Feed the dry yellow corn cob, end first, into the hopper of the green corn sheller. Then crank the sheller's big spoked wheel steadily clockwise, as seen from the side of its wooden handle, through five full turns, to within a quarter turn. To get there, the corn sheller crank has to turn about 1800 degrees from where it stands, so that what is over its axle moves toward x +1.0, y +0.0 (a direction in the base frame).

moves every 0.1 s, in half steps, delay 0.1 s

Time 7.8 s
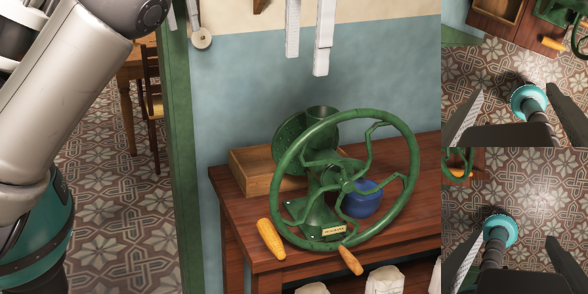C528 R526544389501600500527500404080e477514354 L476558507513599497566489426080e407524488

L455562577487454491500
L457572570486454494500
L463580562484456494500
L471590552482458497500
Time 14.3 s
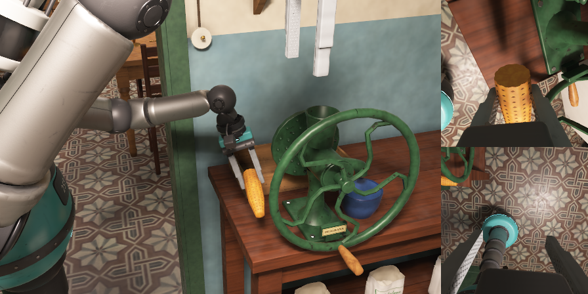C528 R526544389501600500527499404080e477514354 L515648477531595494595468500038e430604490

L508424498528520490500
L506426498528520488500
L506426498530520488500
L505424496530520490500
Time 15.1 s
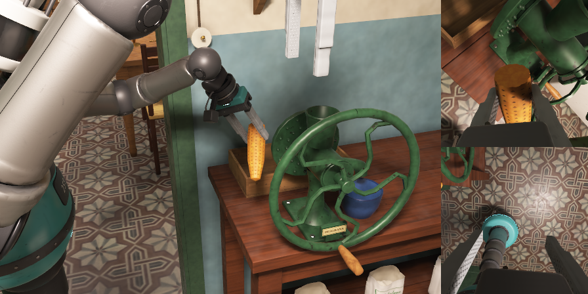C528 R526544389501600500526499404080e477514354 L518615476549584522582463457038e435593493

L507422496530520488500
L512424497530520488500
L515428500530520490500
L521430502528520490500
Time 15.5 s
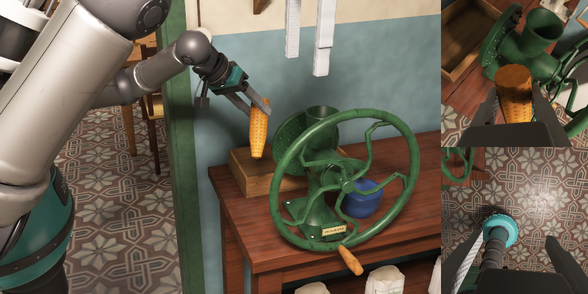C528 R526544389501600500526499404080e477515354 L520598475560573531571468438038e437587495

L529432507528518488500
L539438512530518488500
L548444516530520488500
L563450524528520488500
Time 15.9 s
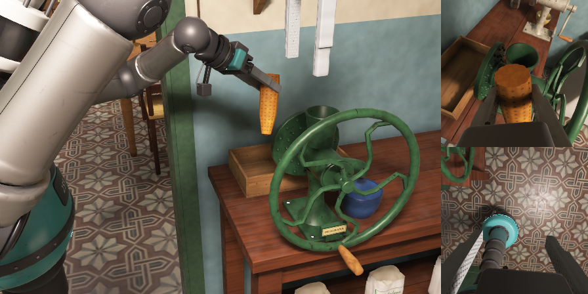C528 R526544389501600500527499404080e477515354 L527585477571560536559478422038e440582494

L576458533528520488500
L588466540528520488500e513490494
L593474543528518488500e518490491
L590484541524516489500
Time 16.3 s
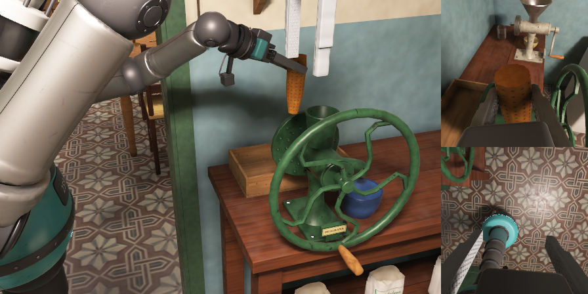C528 R526544389501600500527499404080e477514354 L544576485581546536545491411038e443580493

L581494538520514490500
L559506527513508494500
L533516516
L514514506
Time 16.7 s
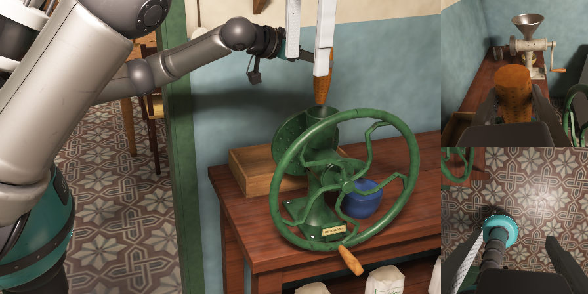C528 R526544389501600500527499404080e477514354 L559576491586538535537501407038e448580490

hold
L500502500
hold
L499502498
L498514494
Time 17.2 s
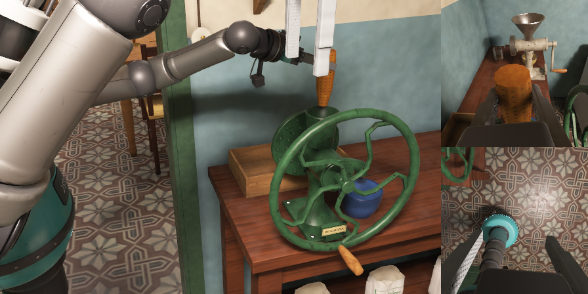C528 R526544389501600500526500404080e477514354 L560577492586538535537500407038e449580489

L497528490
L497546490
L500556492
L501564496
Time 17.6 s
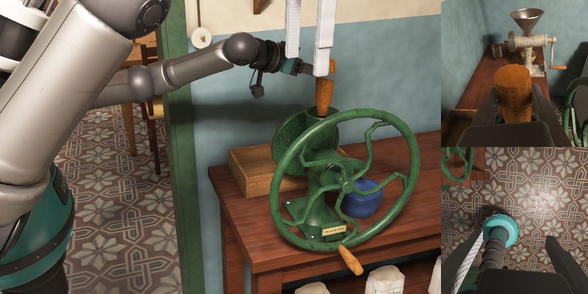C528 R526544389501600500527499404080e477514354 L560585490586538535538500407038e448583489

L500562500
L500554500
L500542500
L500530500
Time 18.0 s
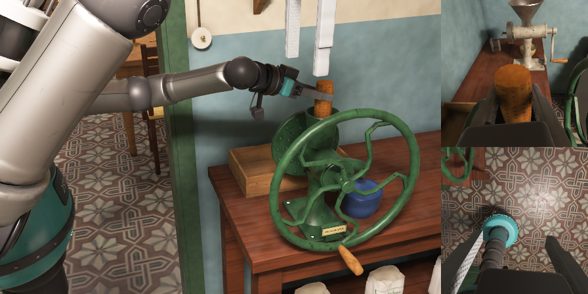C528 R526544389501600500527499404080e477514354 L560597490586538535537500407038e446590489

L500520500
L500510500
hold
L500500500
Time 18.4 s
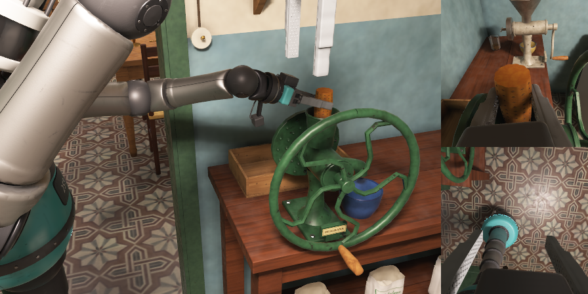C528 R526544389501600500527499404080e477514354 L560601490586538535537500407038e445592488

Le497492505
hold
hold
L500500500500500500516
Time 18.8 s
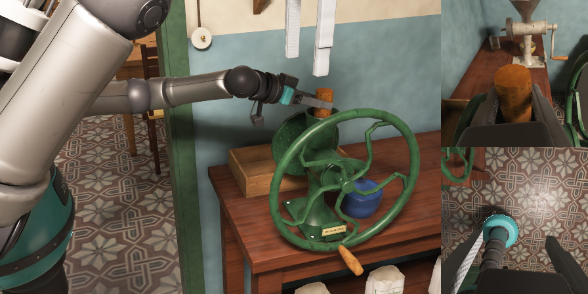C528 R526544389501600500526500404080e477514354 L560601490586538535537500407038e445591489

hold
hold
hold
L498500499500500500526
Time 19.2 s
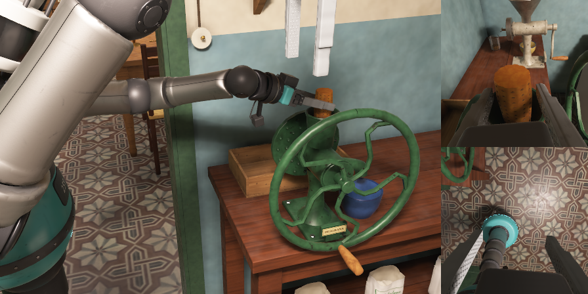C528 R526544389501600500527500404080e477514354 L560601490586538535537500407054e445591489

L488494495
L475486490
L458476485
L444470478
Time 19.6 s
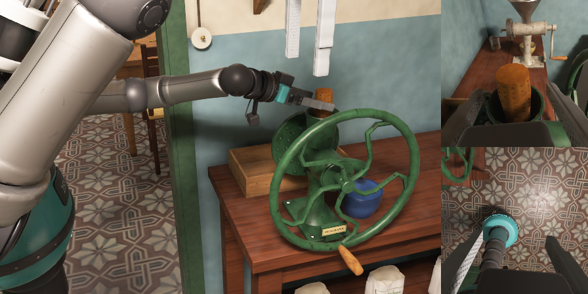C528 R526544389501600500527499404080e477515354 L557599489586538535537500407080e443591490

L435460474
L432452471
L441450475
L450454478
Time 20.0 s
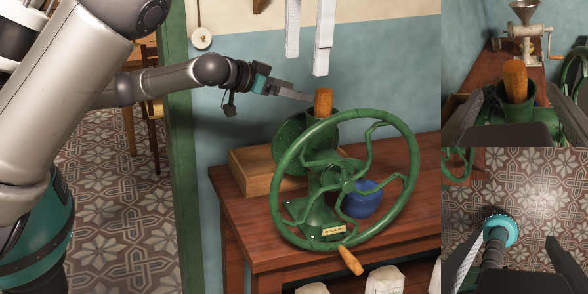C528 R526544389501600500527500404080e477515354 L542590483586538535537500407080e436588495

L465464485
L476474490
L488486495
hold
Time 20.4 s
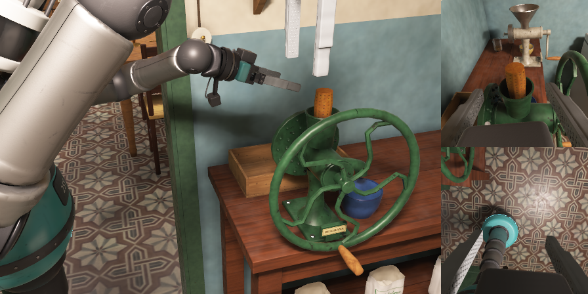C528 R526544389501600500527499404080e477515354 L535583480586538535537500407080e433585497

hold
hold
L498508492502510499500
L496516485504520499500
L491526474508530500500e453494517
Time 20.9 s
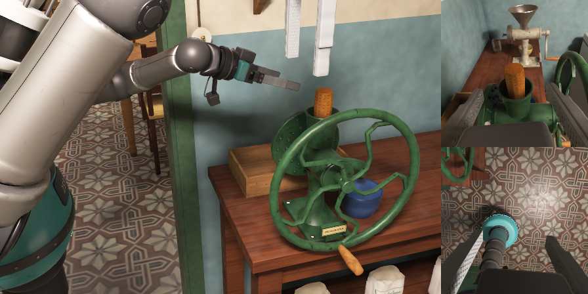C528 R526544389501600500527500404080e477514354 L535583479587537532535500406080e432585497

L484538463508538500500
L474554451508546500500
L466564443510550497500
L458570439508546498500
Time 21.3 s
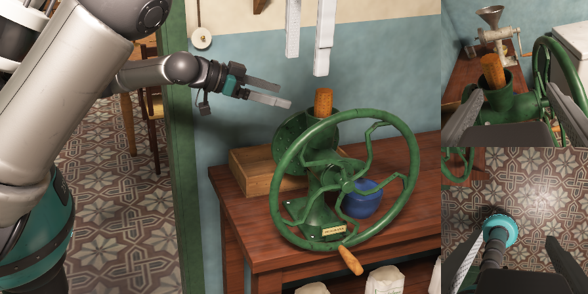C528 R526544389501600500527500404080e477515354 L531591471593536510508506401080e420584501

L454574440506538498500
L453576442504530499500
L454580446501522498500
L456582452499512498500
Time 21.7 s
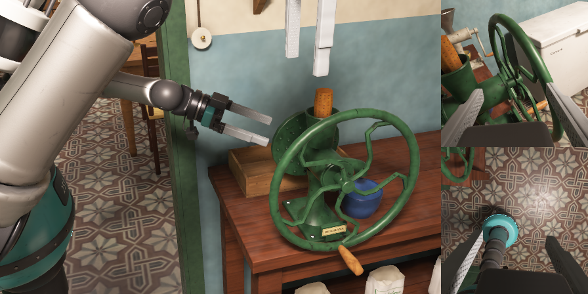C528 R526544389501600500527500404080e477515354 L521607459593535485480511403080e407584502

L461584455499504498500
L466586460497496497500
L471590464495488497500
L479592470493480496500e491592459
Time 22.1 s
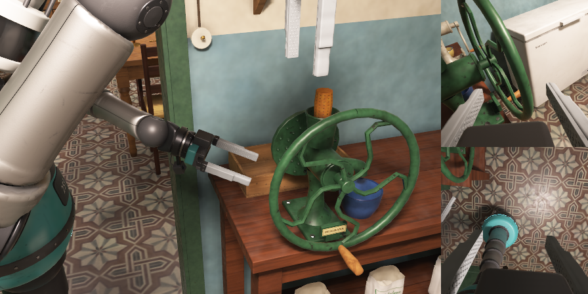C528 R526544389501600500527500404080e477515354 L512625449592533480476510403080e403593500

L487596477493472496500e492604442
L500598484491464496500e495616421
L509598489488456495500e498618401
L515586496490456494500e507602396
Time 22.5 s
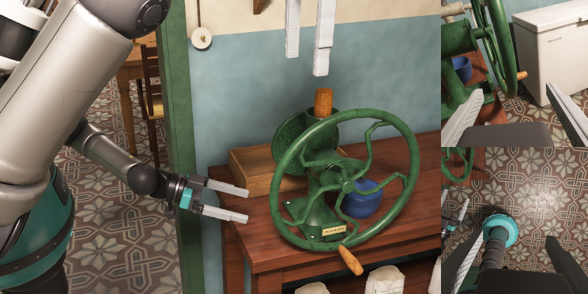C528 R526544389501600500527499404080e477514354 L509645443596529497496504400080e401615487

L518570497491460496500e515578405
L517550502493468498500
L513534503496478499500
L507516502
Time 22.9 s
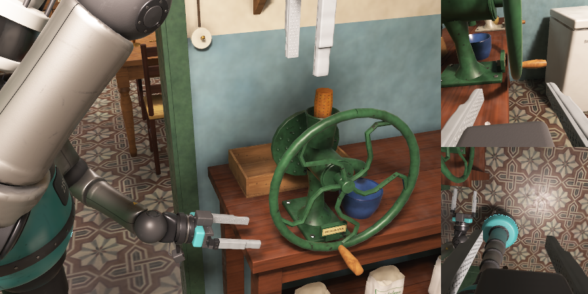C528 R526544389501600500527499404080e477514354 L513661443593527523525496403080e403632468

L502504499498496501500
hold
L502500499500500500500
hold
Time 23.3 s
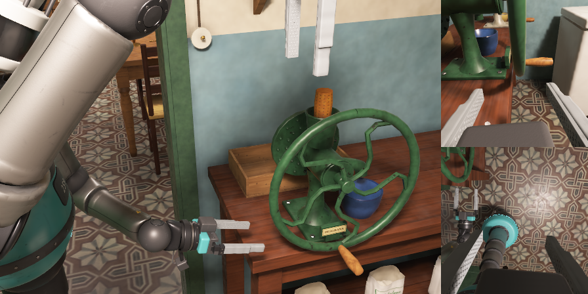C528 R526544389501600500527499404080e477514354 L514663443592527528530495405080e404634464

L504500501500500500468
L519502501
L538508504
L563514510
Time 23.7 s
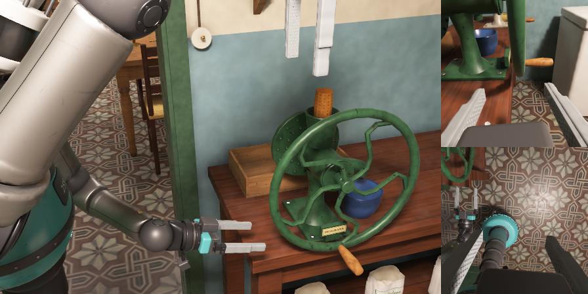C528 R526544389501600500527499404080e477514354 L516663443592527528530495405071e406635463

L581518515
L586520520e572498484
L581522521e569492487
L564518520
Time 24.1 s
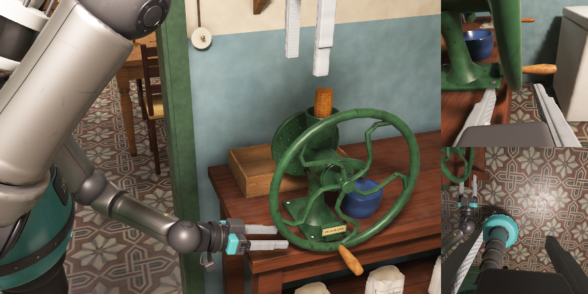C528 R526544389501600500526499404080e477514354 L529666445592527528530495405048e418635460

L543512513
L521506507
hold
hold
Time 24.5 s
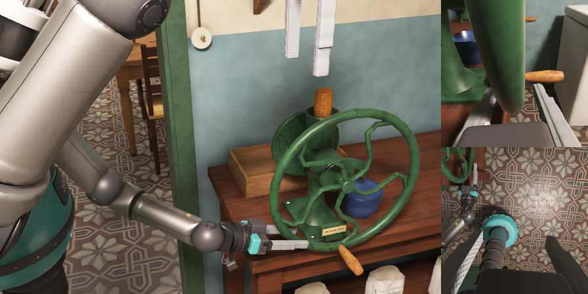C528 R526544389501600500527499404080e477514354 L542670449592527528530496405048e427634457

L500500500500500500460
L500500500500500500460
L500500500500500500460
L500500500500500500466
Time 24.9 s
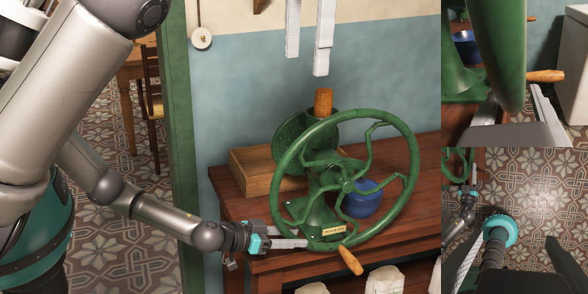C528 R526544389501600500526500404080e477514354 L542670449592527528530495405034e427634457

hold
hold
hold
hold
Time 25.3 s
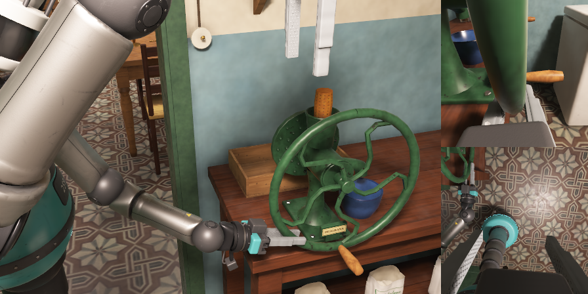C528 R526544389501600500526499404080e477514354 L542670449592527527530495405020e427634457

L489490497501498502500
L479476493502498506500
L464454491502498508500
L455434488500498508500
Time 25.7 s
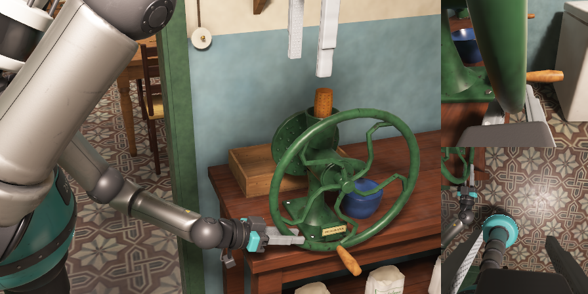C528 R527544389500600500526500404080e477514354 L540668448591531527529496405021e426634459

L455416488501496510500e483486538
L458402489501498512500e496480538
L466388491501498512500e509478533
L475372490501498512500e527476524
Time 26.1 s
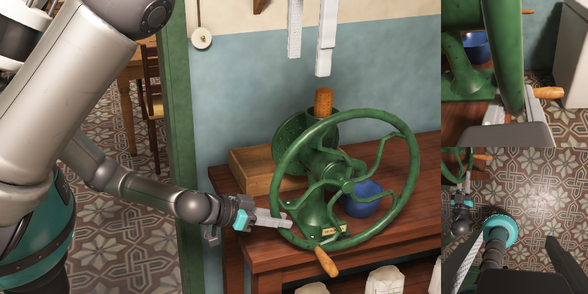C528 R527544389501600500527499404080e477515354 L532653446588541526530498405020e423631467

L488372495503500510500e545472519
L501378498503502510500e558470513
L517382502501500510500e572464507
L530380504502500508500e581458498
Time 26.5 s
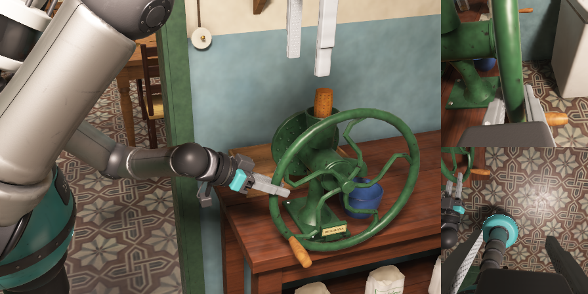C528 R527544389501600500526499404080e477514354 L531631446583551525529501404021e431625471

L541388507500502508500e581450494
L550398509498502509500e579444495
L566414513498502507500e578438489
L570412514498502507500e574436484
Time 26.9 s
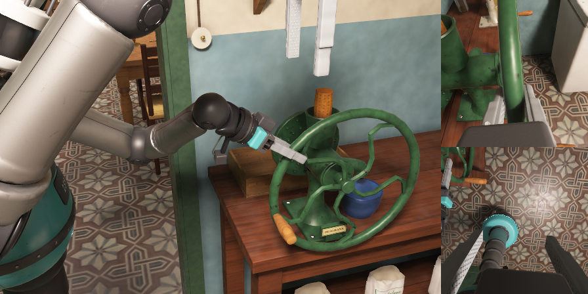C528 R527544389501600500526499404080e477514354 L540612449578558524528503404021e447615470

L579420515498502507500e569432479
L590428517497502505500e564428476
L587444515497502505500e553430475
L583470514497504503500
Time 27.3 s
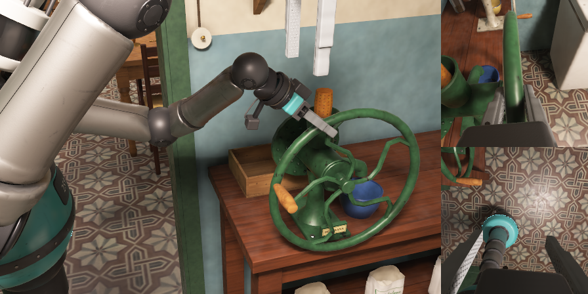C528 R526544389501600500526499404080e477514354 L557600453573565522527503404022e462601466

L567474510498502501500
L550484507498500501500
L536500502
L518496499
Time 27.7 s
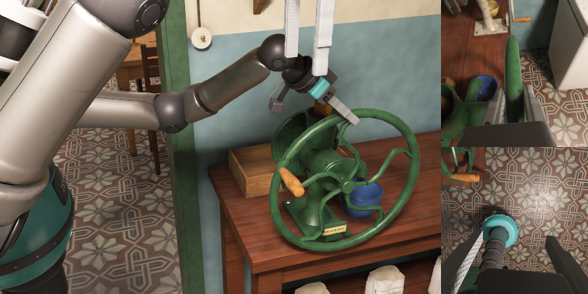C528 R526544389501600500526499404080e477514354 L568596456571568520526502403020e470590461

hold
L511500495499502498500
L513510496499502498526
L509510495
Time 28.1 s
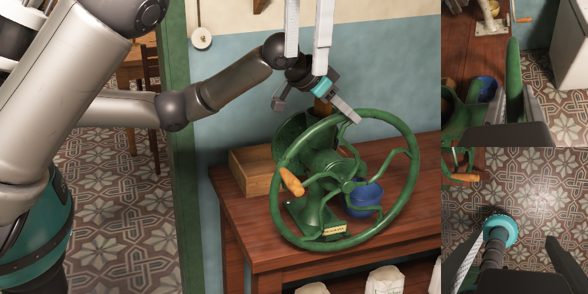C528 R526544389501600500526499404080e477514354 L568596456570568521526503404020e470589460

L501512496499502496500
L472514495501500498500
L445506490503498495500
L422496482502498493500
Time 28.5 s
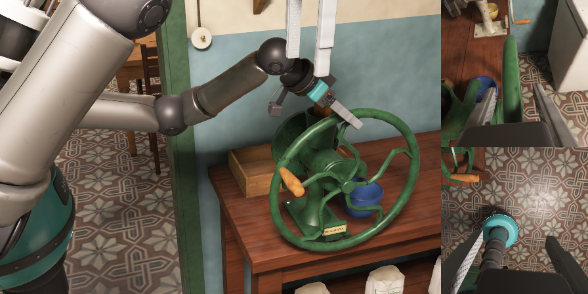C528 R526544389501600500526499404080e477514354 L565597455573565521525502403046e469592461

L409490478502498493500
L400494476504498493500
L397502474504498493500
L404522475502498493500e453542525
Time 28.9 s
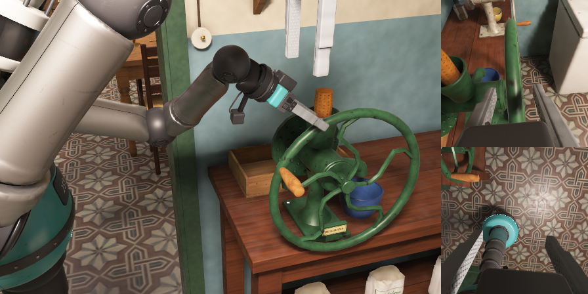C528 R526544389501600500527500404080e477514354 L545595450577560523527503404046e461602467

L411544477502498493500
L422566480502498493500
L433582483502498491500
L444592486502498491500
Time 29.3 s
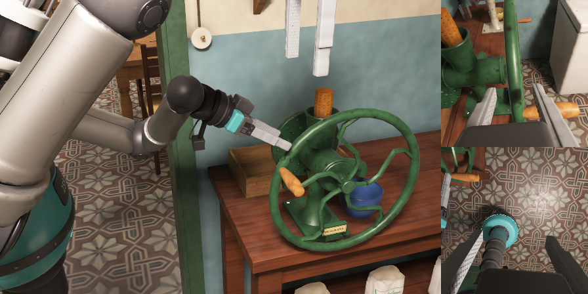C528 R526544389501600500527500404080e477514354 L527605445580554525528502404046e449612472

L454596490502496491500
L464598491502498491500e415538509
L473602493502498491500e417530506
L484604496501498489500e427524499
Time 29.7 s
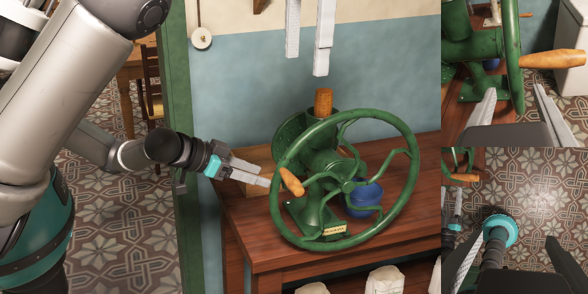C528 R526544389501600500527500404080e477514354 L517625442584548526529501404046e430623474

L498604501501498489500e440522494
L523598508501500489500e466518489
L545590514501500489500e491516482
L563580518501500489500e514514475
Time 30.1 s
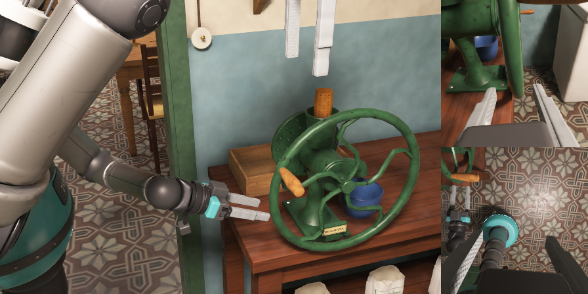C528 R526544389501600500526500404080e477514354 L519647443587541527530499405046e418628473

L574570521501500487500e529514469
L579564522500500485500e537514463
L574562521500500485490e540512458
L558552515499500488500e537510461
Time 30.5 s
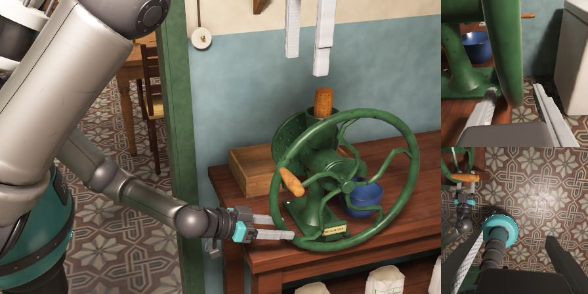C528 R526544389501600500527499404080e477514354 L535663447591532528530497405046e423631466

L540538510500500492500
L522520506
L507506504499500498500
hold
